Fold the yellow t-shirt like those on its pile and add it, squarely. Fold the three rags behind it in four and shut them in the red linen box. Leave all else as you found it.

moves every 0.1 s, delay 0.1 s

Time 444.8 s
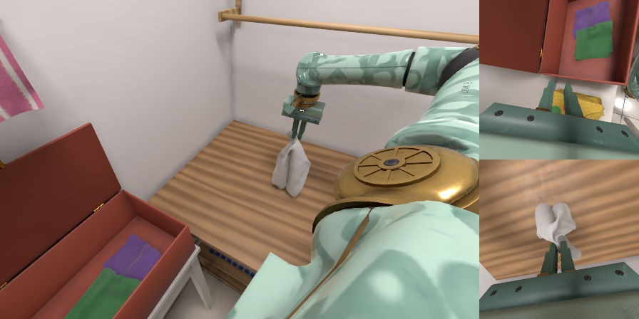C543 R546600384502600506412498548008e594530330 L389603246476579557569555453020e394544144 E448543

R487477490503500500500 L510497522503505505500
R487477490502500499500 L510497521503505505500
R487478491502500499500 L510497521503504505500
R487479491503500500500 L511497522503504505500
R487478490503500500500 L511497522502504505500e492502524
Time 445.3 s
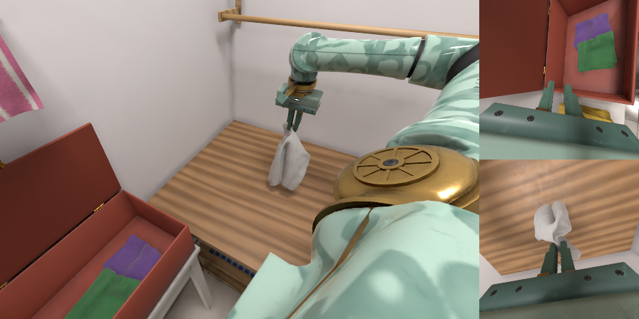C543 R538587379503599512413497548008e594528329 L395601258473573563559564451020e388547157 E448543

R489479491502501500500 L510497520502504505500e493501522
R493487494501501500500 L506497513
R497495498 L503499505501501501500
hold
hold
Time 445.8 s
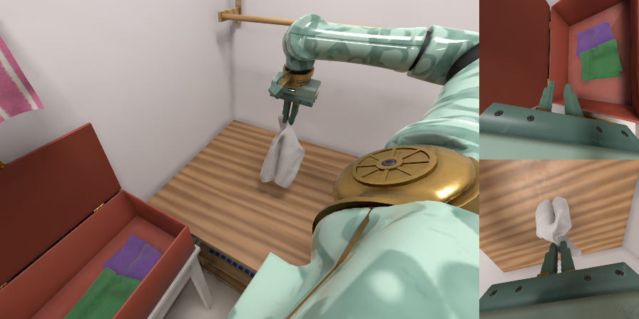C543 R534580376503599515413496549008e594527329 L398600265472570566553568450020e386547163 E448543

hold
hold
hold
hold
hold
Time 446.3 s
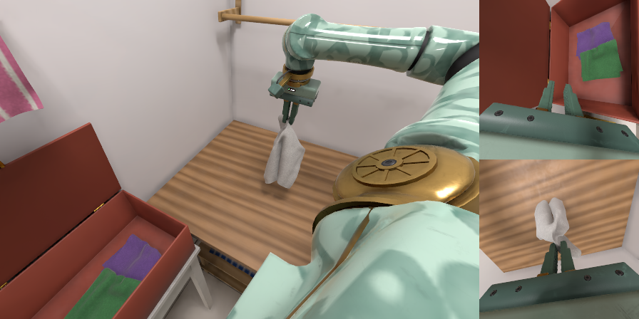C543 R534580376503599515413496549008e594527329 L398600265472570566553568450020e386547163 E448543

hold
hold
hold
hold
B498499495
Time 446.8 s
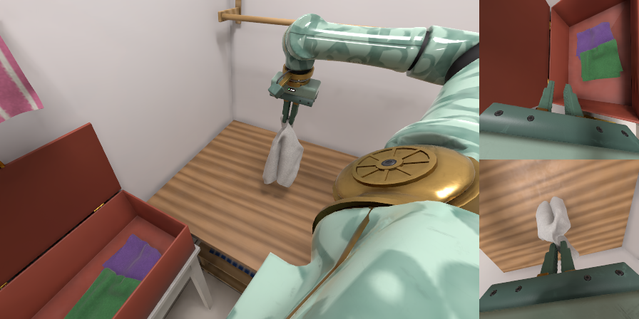C543 R534580376503599515413496549008e594527329 L398600265472570566553568450020e386547163 E448543

B492498484
B485495468
B478493453
B472492441
B467492432
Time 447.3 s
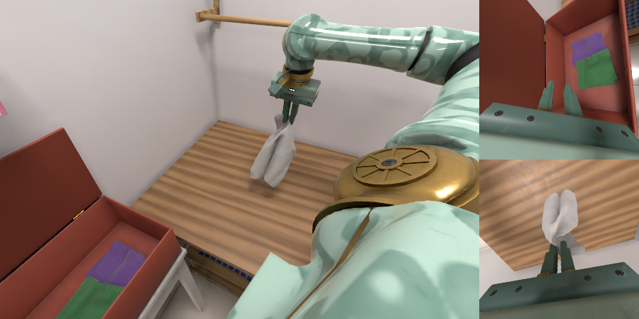C543 R534580376504599515413496549008e594527329 L398600265473570566554568450020e387547163 E449543

B465491428
B466491428
B468491433
B472492441
B478493453
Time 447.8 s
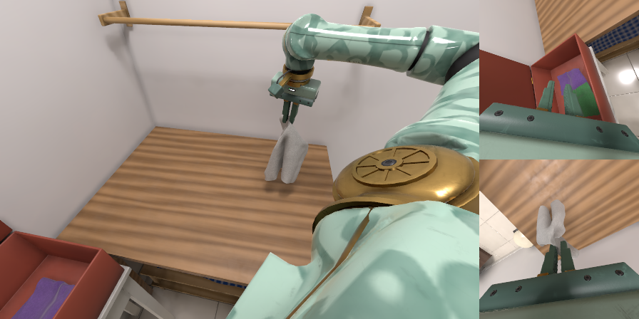C543 R534581376503599515413496549008e597527327 L398600265472570566553568450020e386547165 E448543

B485496469
B493498485
hold
hold
L500500500
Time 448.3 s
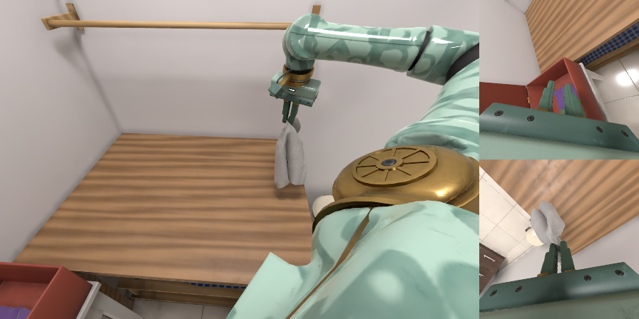C543 R534580376503599515413496549008e594527329 L398600265472570566554568450020e386547163 E448543

hold
hold
hold
hold
hold
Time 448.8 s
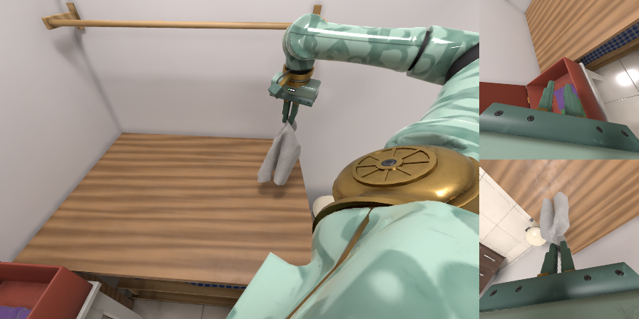C543 R534580376503599515413496549008e594527329 L398600265472570566553568450020e386547163 E448543

R499499500 B500500499
R498499500 B500500498
R497500500500499500500 B500500497
R496500500 B500500496
R494500500500499500500 B500499495
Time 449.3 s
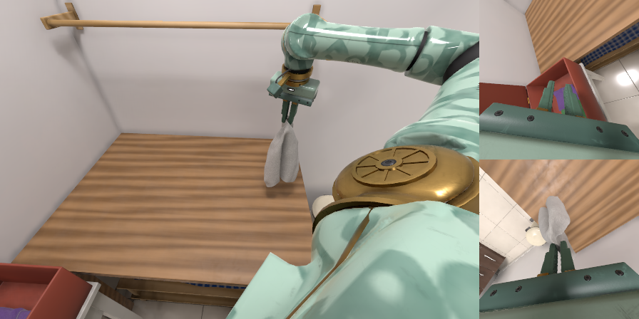C543 R533580376503599515413496548008e593528330 L398600265472570566553568450020e386547163 E448543

R493500500500499500500 B500499494
R492500500500498500500 B500500493
R491499500 B500500492
R489499500500498500500 B500499491
R488499501500498500500 B500499489
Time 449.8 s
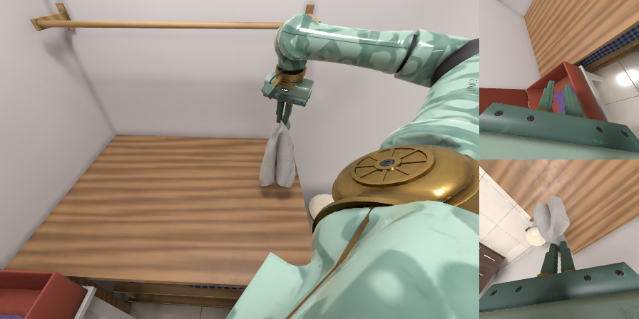C543 R529580376503599515412496546008e591531333 L398600265472570566554568450020e386547164 E448543

R488500501500498500500 B500499488
R486500500500497500500 B500499488
R484500499500497500500 B500499487
R484500499500497500500 B500499486
R483500500500497500500 B500499484
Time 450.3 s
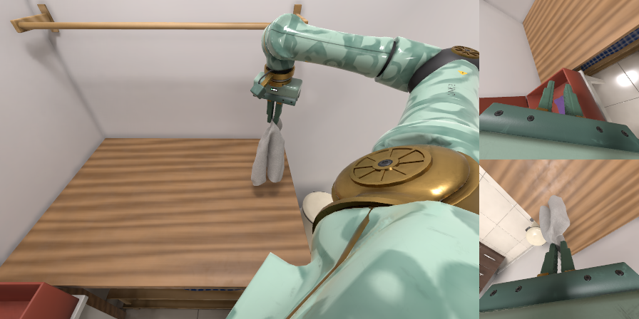C543 R523580376503599515410496543008e586535338 L398600265472570566553568450020e386547163 E448543

R482499500500497501500 B500499484
R481500499500497501500 B500499483
R480500498501496500500 B500499482
R479500498501496500500 B500499481
R478500498500496500500 B501499481
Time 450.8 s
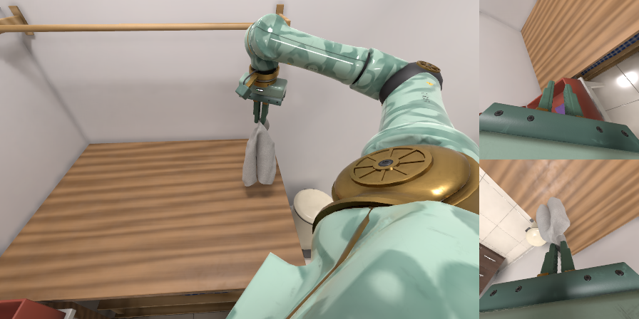C543 R513580376501599515407496537008e578542343 L398600265472570566553568450020e386547163 E448543

R477499498500496500500 B501499480
R476500498500496500500 B500498479
R476500497500496500500 B500498478
R476500496500495500500 B500499478
R474500495500495500500 B500499477
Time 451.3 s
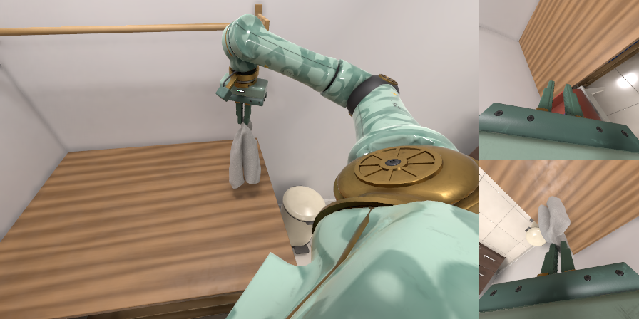C543 R501580375500599515405496531008e567550349 L398600265472570566553568450020e386547163 E448543

R473499495500495500500 B500498477
R474499495500495500500 B500498476
R474499495500495501500 B500498476
R473499493501495501500 B500499475
R472500492501495500500 B501499475
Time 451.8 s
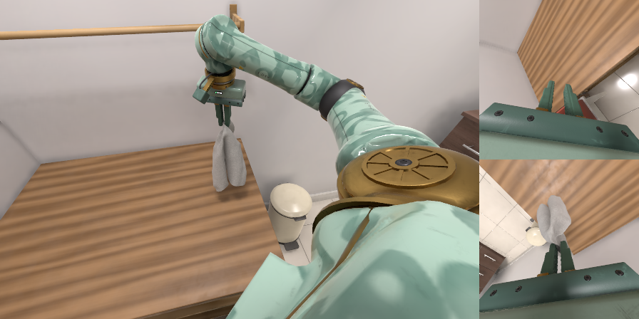C543 R486580373499599514402496521008e552553352 L398600265472570566553568450020e386547164 E448543

R472500492500495500500e472507502 B501498475
R472500492500495500500 B500498475
R473500492500495500500 B500498474
R473498490500495501500 B500498474
R472499490500495501500 B500498474
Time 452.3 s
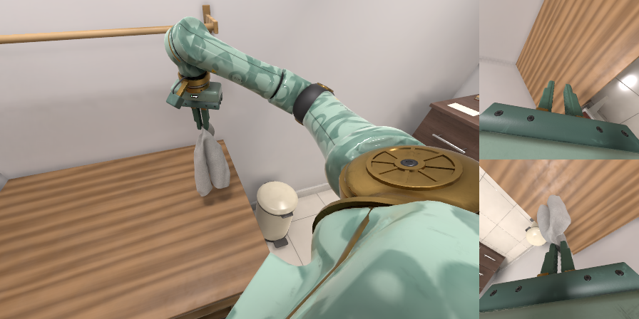C543 R471581369498599515401496512008e538555353 L398600265472570566553568450020e386548164 E448543

R472500489500495500500 B500498474
R473499489501494500500 B500498474
R473499488501494501500 B500499473
R473500488500495501500 B501499473
R473499488500495500500e473504494 B501498474
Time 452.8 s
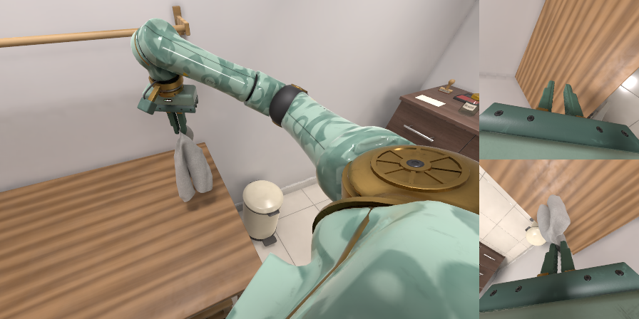C543 R458581364496599515400496503008e526556352 L398601265472570566553568450020e386547163 E448543

R474499487500495500500 B500498475
R475500486500495501500 B500498474
R476499486500495501500 B500498474
R476499486500495500500 B500498475
R476500486500495500500 B500499475
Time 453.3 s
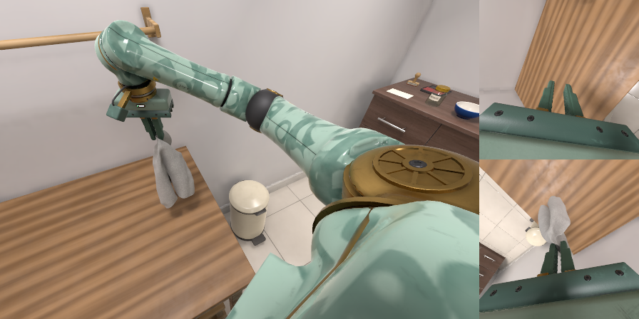C543 R443580357495599514400496494008e511557348 L398600265472570566553568450020e386547164 E448543

R476499485501495500500 B500499476
R477499485501495501500 B500498476
R478499485500495501500e479504488 B500498476
R480500486500495500500e478505487 B501499477
R480500485500495500500 B501499478
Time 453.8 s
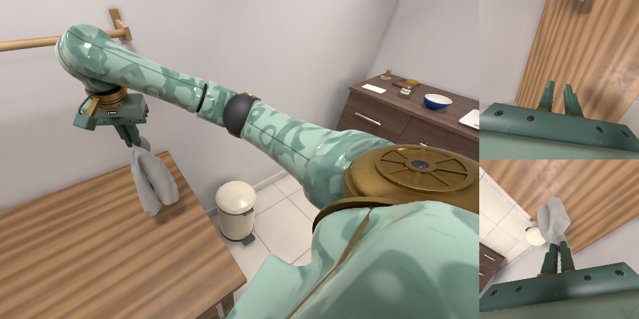C543 R432580350493599514401495485008e501557344 L398600265472570566553568450020e386547163 E448543

R479500484500496500500 B500498478
R481499485500496501500 B500498479
R483499486500496501500 B500499479
R483499486500496500500 B500499480
R483500485500496500500 B500499481
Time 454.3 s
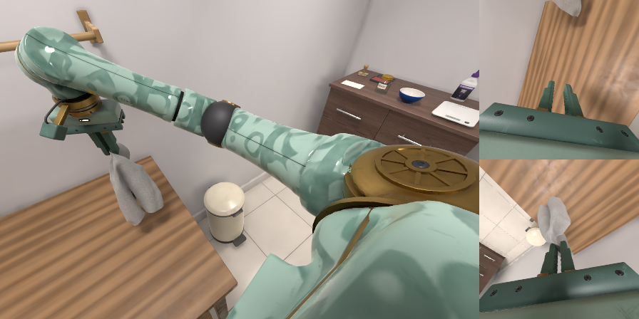C543 R421580342493599512403496477008e490557336 L398600265472570566553568450020e386547164 E448543

R485499486501496501500 B500499482
R486499487500496501500 B500499482
R487499487500497500500 B500498483
R487500488500497500500 B500498484
R488500489500497500500e488502486 B500499485
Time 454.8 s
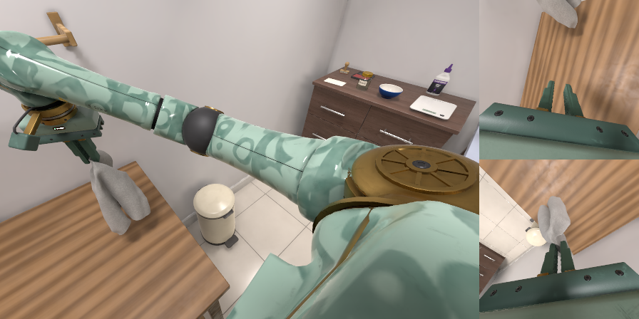C543 R413580335492599512404496471008e483557329 L398600265472570566554568450020e386547164 E448543

R489499489500497500500e489502486 B501500486
R490499489501497500500 B501499487
R491499490 B500499488
R493499492500498501500 B500499489
R493499491500498501500 B500499490
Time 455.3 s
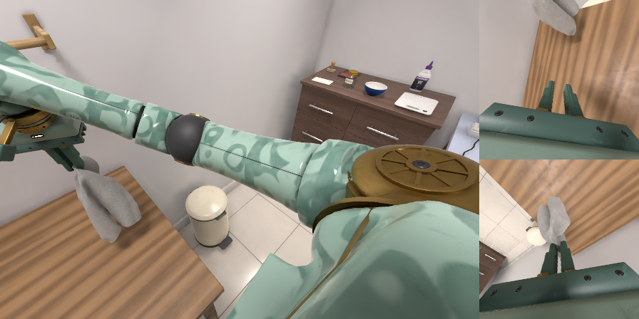C543 R407580330492599512406496467008e477557323 L398600265472570566554568450020e386547163 E448543

R493500492500498500500 B500500491
R494500493500498500500 B500500492
R495499494 B500500494
R497499495500499500500 B500499495
R498499496500499500500 B500499495
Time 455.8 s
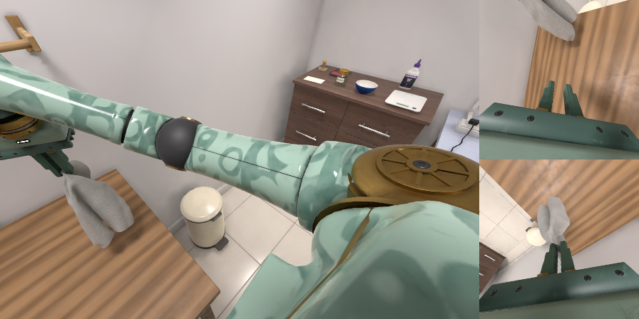C543 R404580326491599512407496464008e475556320 L398600265472570566553568450020e386547163 E448543

R498499497 B500500496
hold
R499499498 B500500499
hold
hold
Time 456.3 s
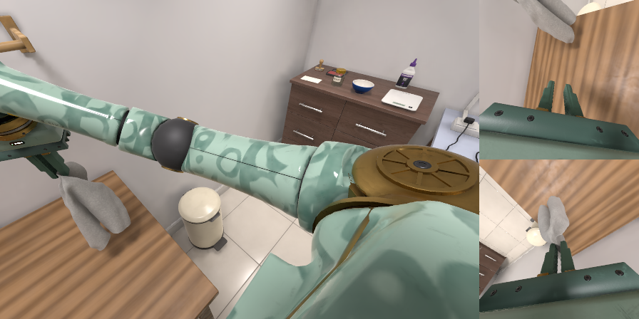C543 R403580325491599512407496463008e474556319 L398600265472570566554568450020e386547163 E448543

hold
hold
hold
E505500
E524500
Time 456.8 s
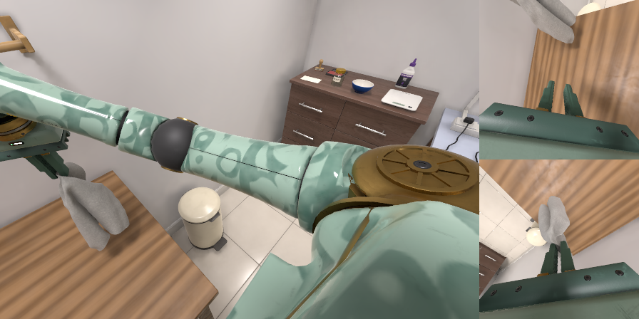C543 R403580325491599512407496463008e474556319 L398600265472570566553568450020e386547163 E449543

E556500
E591500
E619500
E634500
E632500
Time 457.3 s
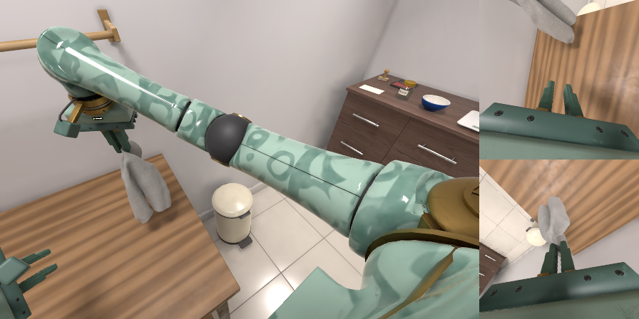C543 R437580350495599514400496493008e502556322 L414600294494570571536568436020e371547200 E466543

E616500
E585500
hold
hold
hold
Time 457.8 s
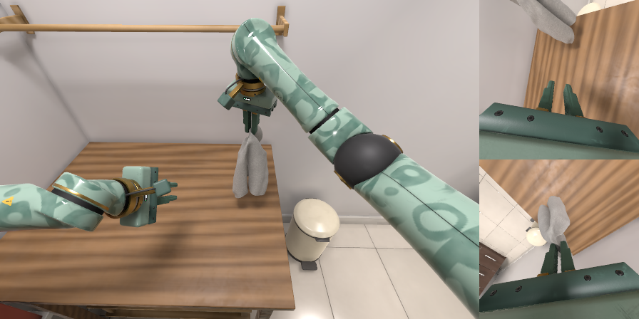C543 R512580365503599515412496548008e552556306 L462600330533570563495568427020e376547274 E499543

hold
hold
hold
hold
R492506508502494499500e492497500 L497500501
R484512516504488498500e482495500 L494501503
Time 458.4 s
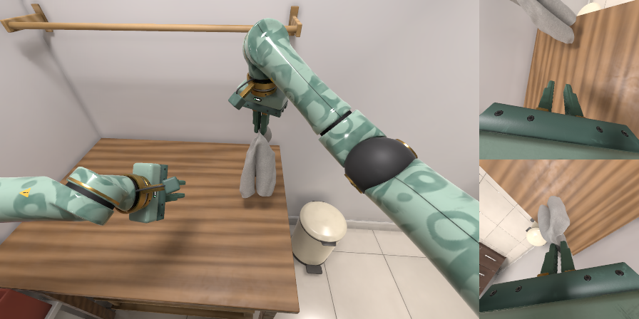C543 R512581366503599515412496547008e552556305 L463600331534570563494568427020e376547276 E500543

R479514518505485497500 L492502504
R480514514505484497500 L491503504
R482513511505484497500 L492502504
R483513508505485498500 L492502504
R484513505506485498500 L491502505
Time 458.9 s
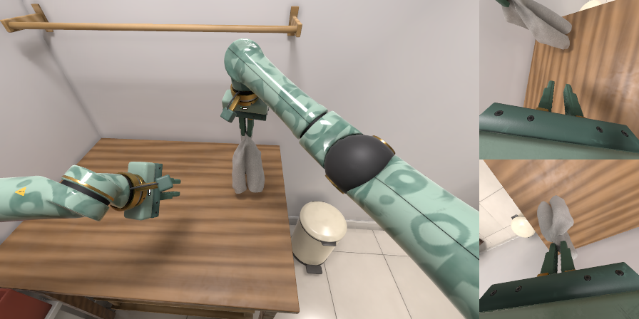C543 R504588373504597523403498524008e544554304 L460601333534570563494568427020e374547274 E500543

R485513503506486498500 L490502505
R486513499505490498500 L491502505
R487512495504495499500 L491502505
R488512488504498500500 L490503505
R489512482504499500490 L489503505
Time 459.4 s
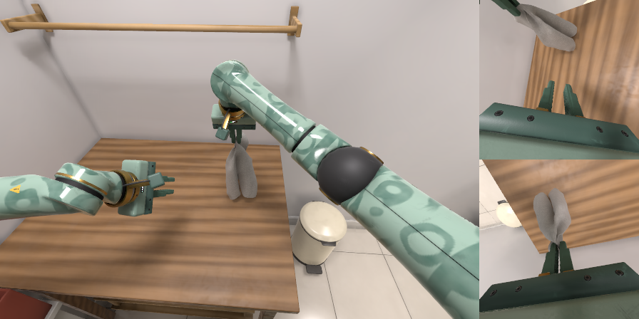C543 R496596372502595533400500506005e543561302 L454603336534570563494568427020e372547270 E500543

R490512478504500500500 L489503506
R491511476504500500500 L490502505
R493511476503500500500 L491502505
R496512478502500500500 L492502504
R497513479 L493501504
